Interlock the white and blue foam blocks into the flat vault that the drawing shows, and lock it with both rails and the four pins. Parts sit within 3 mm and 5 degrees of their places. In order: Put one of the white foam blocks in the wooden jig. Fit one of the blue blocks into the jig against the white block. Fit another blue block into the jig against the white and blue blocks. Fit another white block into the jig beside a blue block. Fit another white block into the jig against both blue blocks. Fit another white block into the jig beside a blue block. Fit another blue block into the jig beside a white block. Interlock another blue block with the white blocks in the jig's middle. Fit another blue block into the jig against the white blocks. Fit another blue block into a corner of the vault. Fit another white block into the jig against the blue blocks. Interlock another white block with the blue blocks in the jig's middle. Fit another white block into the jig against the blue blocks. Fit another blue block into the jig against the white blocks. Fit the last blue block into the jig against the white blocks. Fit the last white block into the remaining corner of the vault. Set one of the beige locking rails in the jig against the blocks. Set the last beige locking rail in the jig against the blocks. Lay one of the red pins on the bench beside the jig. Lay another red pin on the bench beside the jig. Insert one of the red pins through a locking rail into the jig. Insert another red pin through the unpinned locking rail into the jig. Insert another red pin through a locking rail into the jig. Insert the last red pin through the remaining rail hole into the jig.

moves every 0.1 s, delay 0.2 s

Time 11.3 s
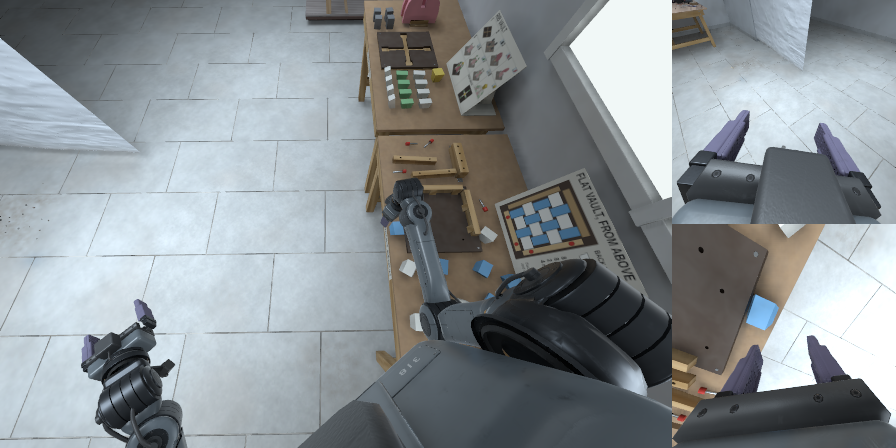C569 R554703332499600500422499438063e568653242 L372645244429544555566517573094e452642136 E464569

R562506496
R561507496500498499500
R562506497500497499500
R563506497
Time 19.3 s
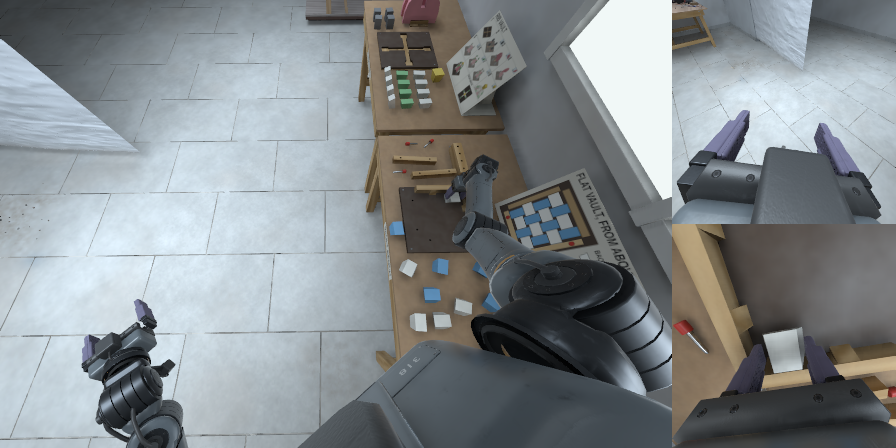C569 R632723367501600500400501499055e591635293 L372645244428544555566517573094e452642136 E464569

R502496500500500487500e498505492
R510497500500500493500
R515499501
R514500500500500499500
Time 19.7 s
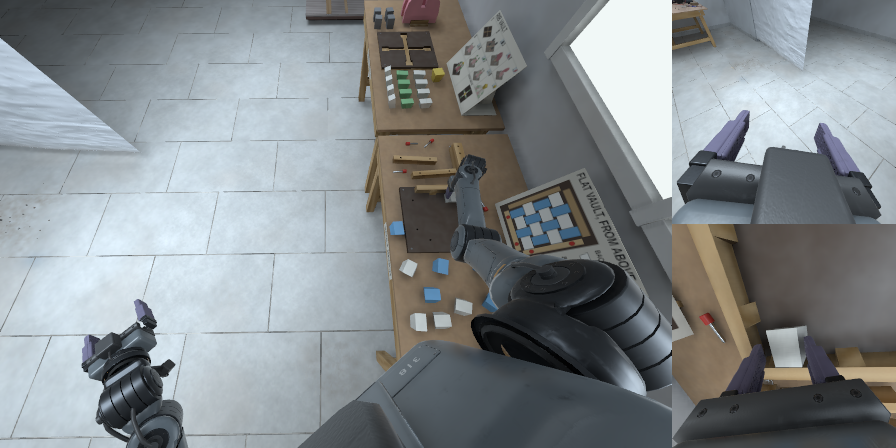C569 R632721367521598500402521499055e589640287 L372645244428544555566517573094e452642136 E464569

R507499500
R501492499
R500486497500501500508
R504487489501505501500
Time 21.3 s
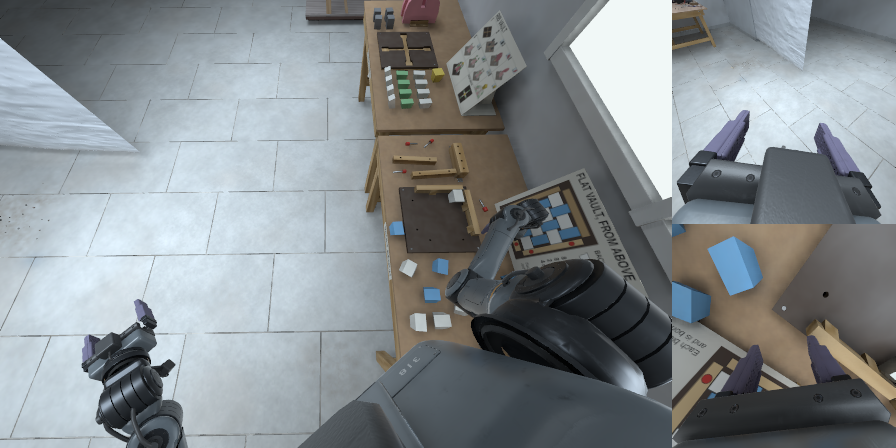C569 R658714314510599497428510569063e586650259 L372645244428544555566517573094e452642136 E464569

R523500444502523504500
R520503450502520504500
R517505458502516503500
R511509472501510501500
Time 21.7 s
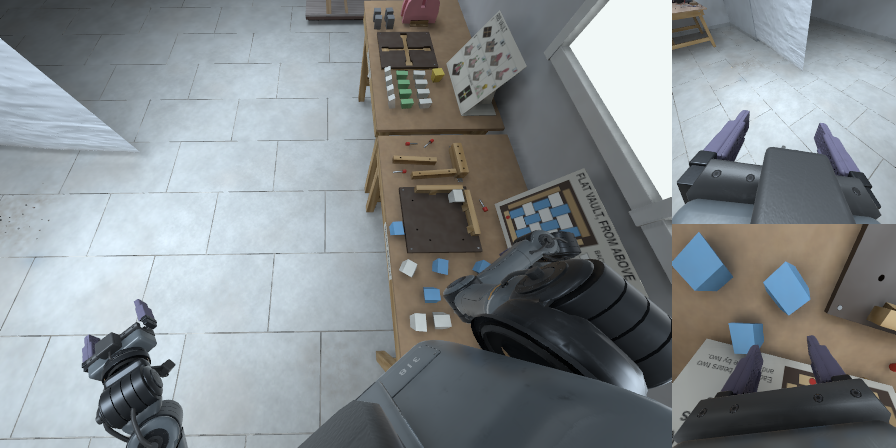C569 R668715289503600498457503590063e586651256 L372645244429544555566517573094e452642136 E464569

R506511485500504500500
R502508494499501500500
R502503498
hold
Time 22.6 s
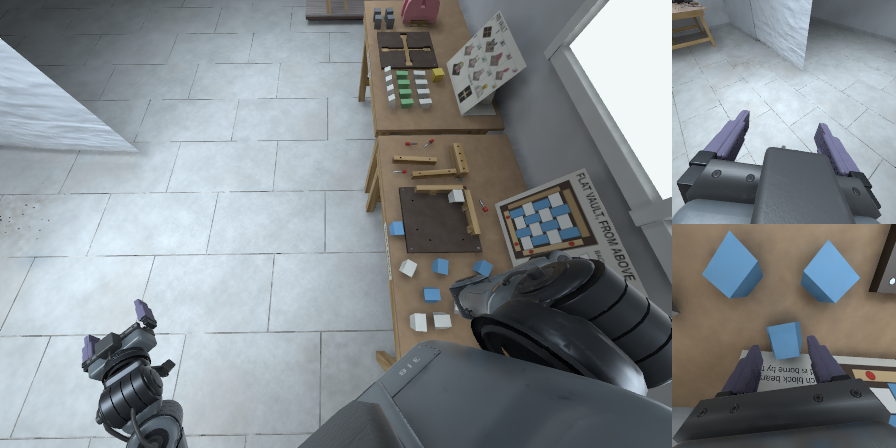C569 R674719275500600500473500596063e589650257 L372645244428544555566517573094e452642136 E464569

R501521501
R501518501501500499460
R501511500501500499460
R500505500500500500460
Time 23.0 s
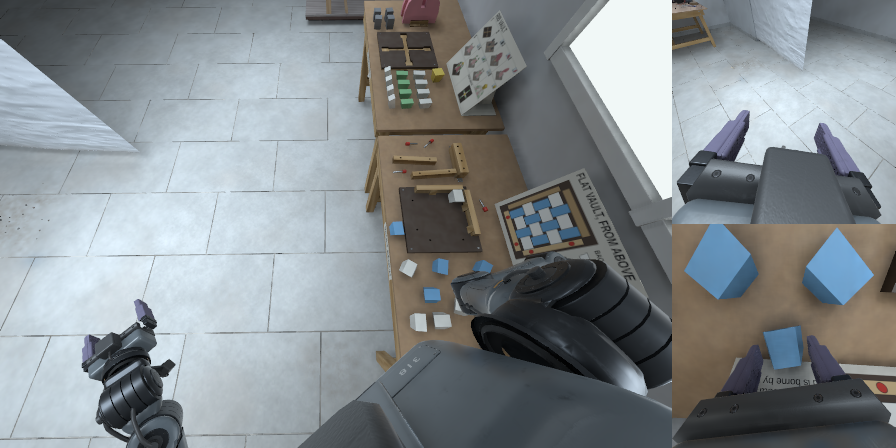C569 R674725275499600500473500596063e590649259 L372645244428544555566517573094e452642136 E464569

R500502500
hold
R500500500500500500460
R500500500500500500490
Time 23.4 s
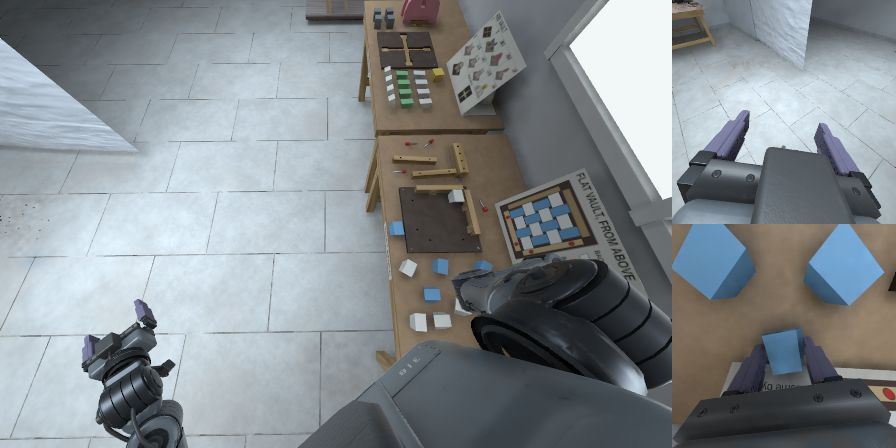C569 R674728275500600501473499596053e590649260 L372645244428544555566517573094e452642136 E464569

R500500500500500500490
R500500500500500500490
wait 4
R500491500
R500481499499500500500
R500470500
R499464504
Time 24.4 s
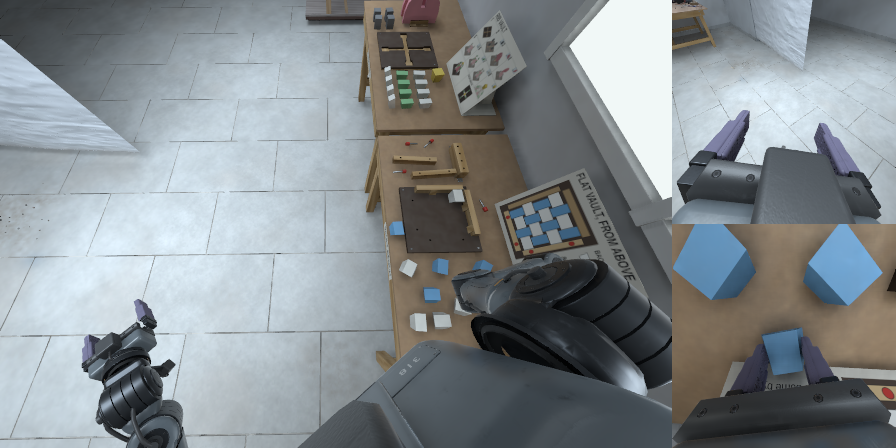C569 R674727275500600501473500596047e590649260 L372645244428544555566517573094e452642136 E464569

R492470514500501500500
R485481525500502500500
R477491538500503501500
R472497548500504501500
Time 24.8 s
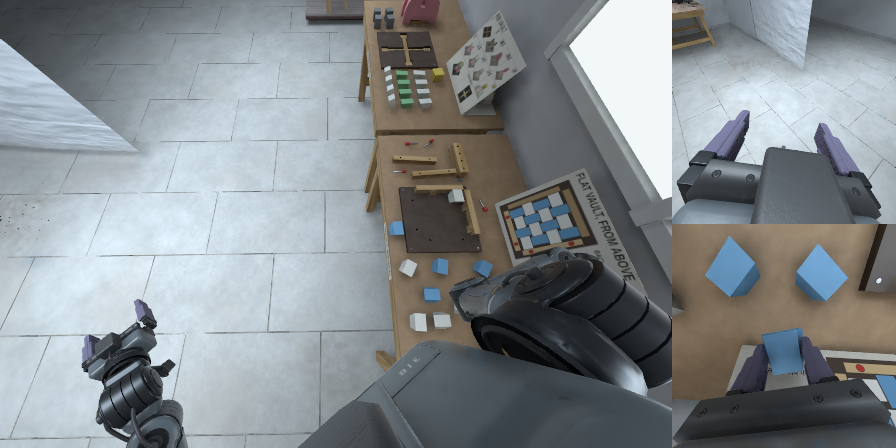C569 R673713278501600500474501596047e588650255 L372645244428544555566517573094e452642136 E464569

R470500553501505500500
R469501554501505500500
R468500554500504500500
R468500554500504500500e500496522
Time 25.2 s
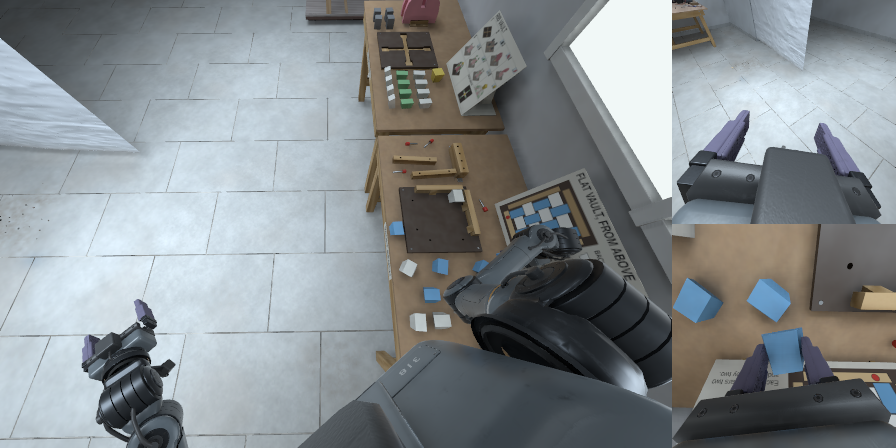C569 R661711297500600500480500598047e585651256 L372645244428544555566517573094e452642136 E464569

R469500554501505501500e500495527
R468500555500505501500e498494528
R468500554500504500500e496492530
R469499554501504500500
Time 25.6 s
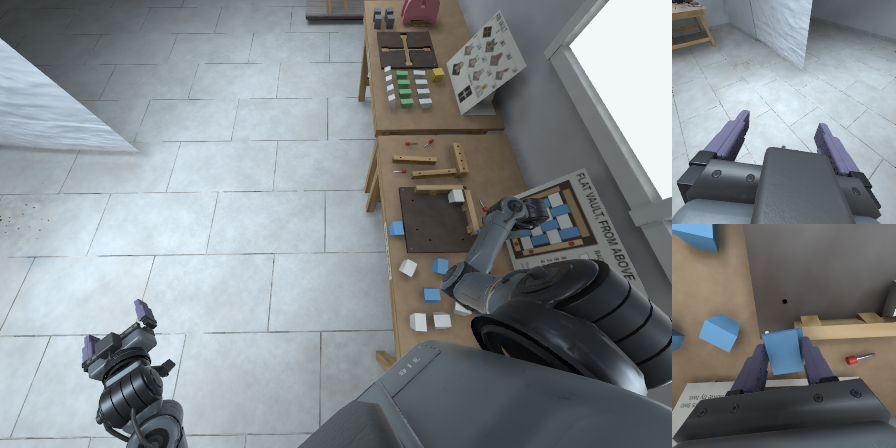C569 R647711321500600500487500599047e584649265 L372645244428544555566517573094e452642136 E464569

R468499554501504500500
R470500552500505500500
R473500546500504500500
R479500537501503500500
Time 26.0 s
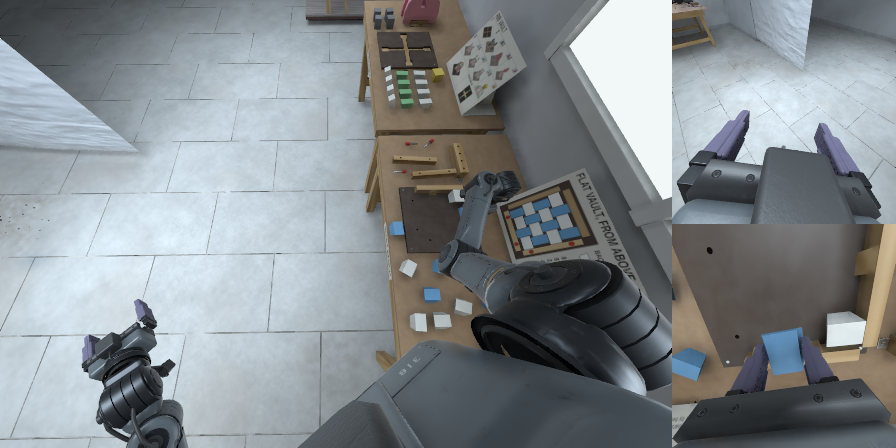C569 R633711345500600500493500600047e582645280 L372645244428544555566517573094e452642136 E464569

R487504523
R492508511500501500500
R496506504
R499502502
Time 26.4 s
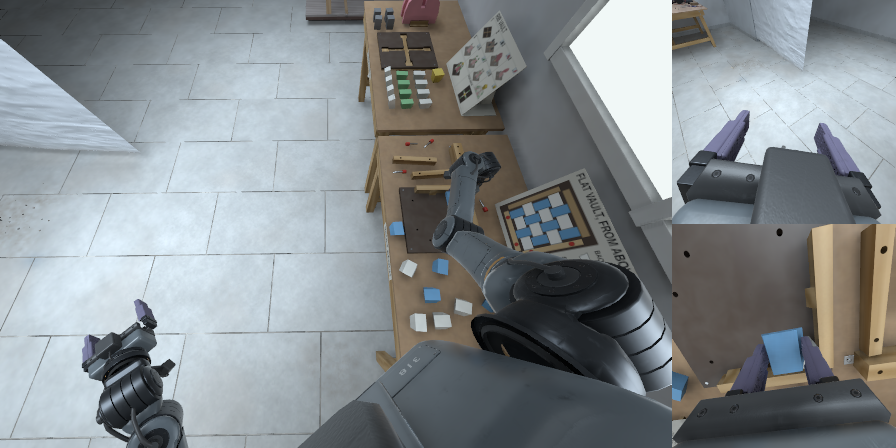C569 R624712361500600500498500600047e579638293 L372645244428544555566517573094e452642136 E464569

hold
hold
hold
R500507500
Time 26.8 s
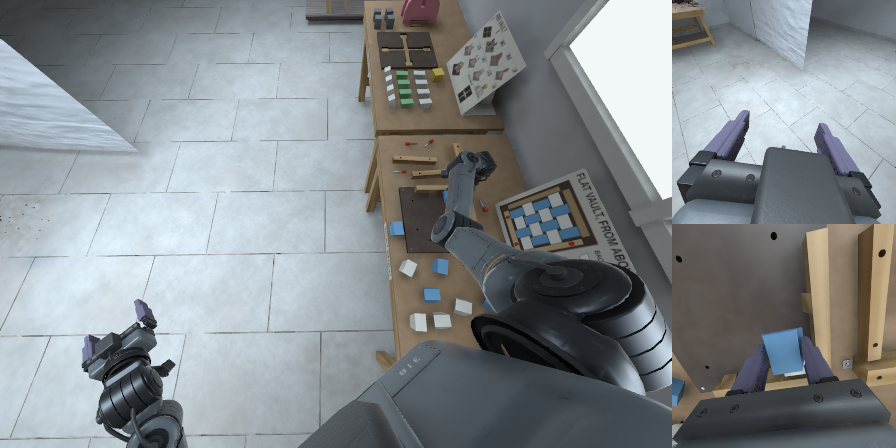C569 R623714363500600500499500600047e578637295 L372645244428544555566517573094e452642136 E464569

R500514500
R501519500
R502520500
R502516500501500500500
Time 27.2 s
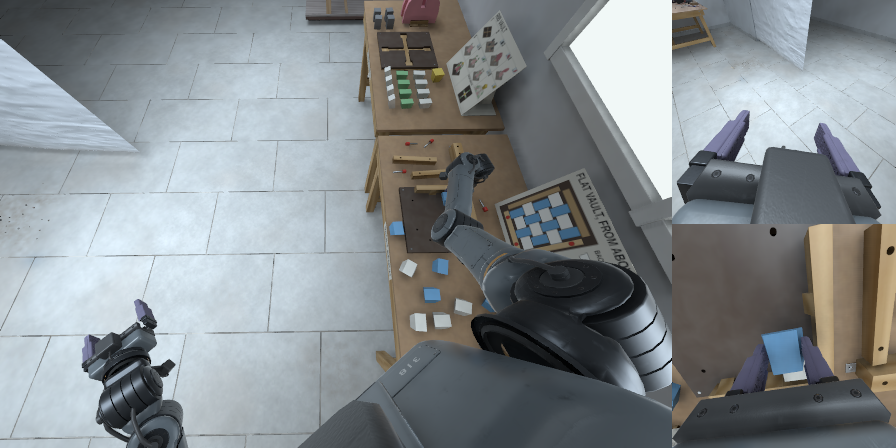C569 R623717363500600499498501600047e578637295 L372645244428544555566517573094e452642136 E464569

R501510501501500500515
R500505500500500500508
hold
hold
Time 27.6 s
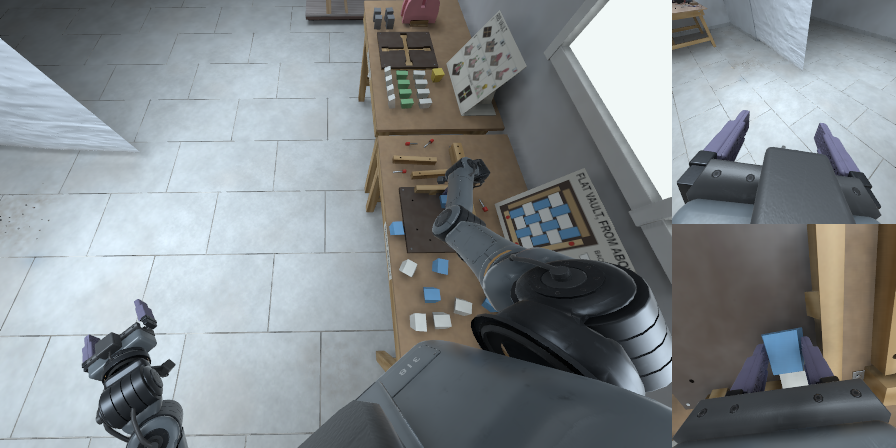C569 R624724363500600500499500600047e578635297 L372645244428544555566517573094e452642136 E464569

R500500500502500500500
R500496501510500500500
R500492501517500500500
R500493499517500500500
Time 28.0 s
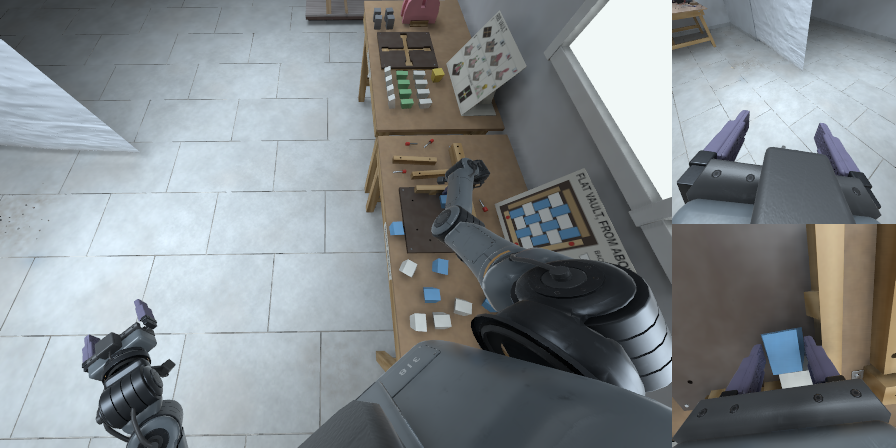C569 R624724363500600503498497600055e578636297 L372645244428544555566517573094e452642136 E464569

R501494502513500500500
R501496510507500500500
R501498516
R500500513
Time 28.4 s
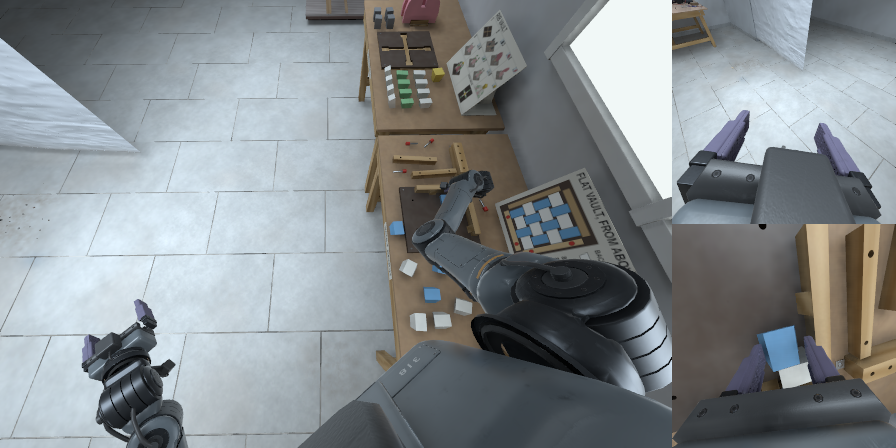C569 R624721364500597525499475597055e566641290 L372645244428544555566517573094e452642136 E464569

R500499507
R499493501
R500486497500499500508
R503487488500496500500
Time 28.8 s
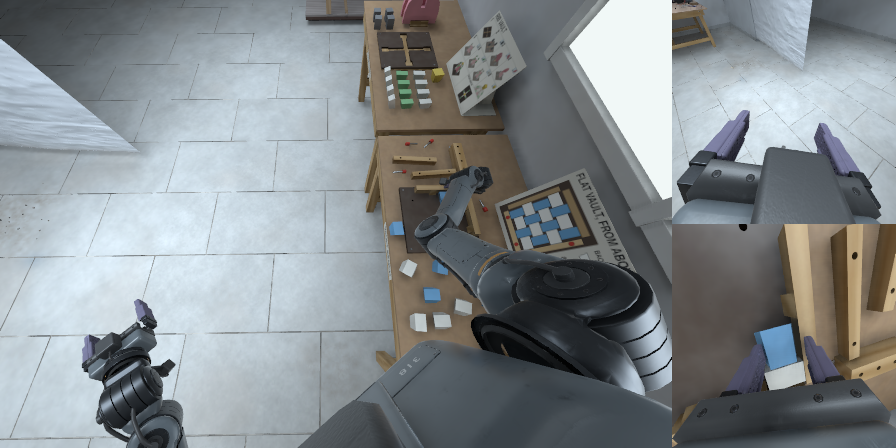C569 R624720368500597526499474597055e567639293 L372645244428544555566517573094e452642136 E464569

R507492477498493499500
R512496464497488498500
R515499454496484498500
R517500446495481498500
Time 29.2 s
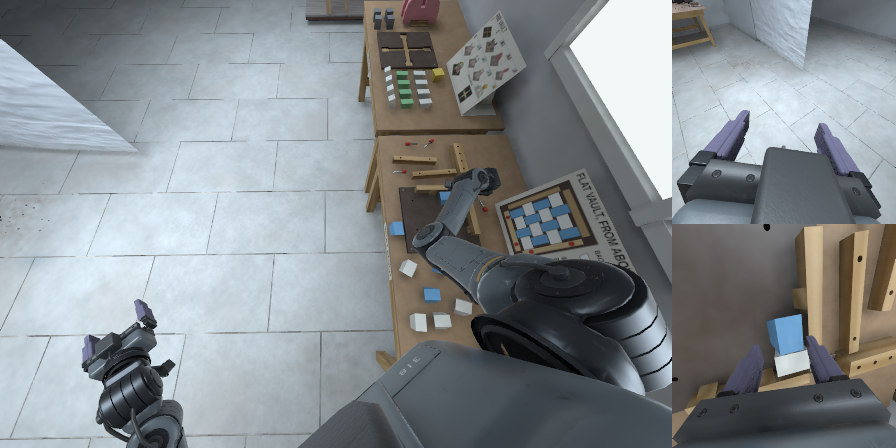C569 R625715363499597524493476597061e566642288 L372645244428544555566517573094e452642136 E464569

R518500442495480498500
R519500441495480497500
R519501442494480497500
R519500442494480497500
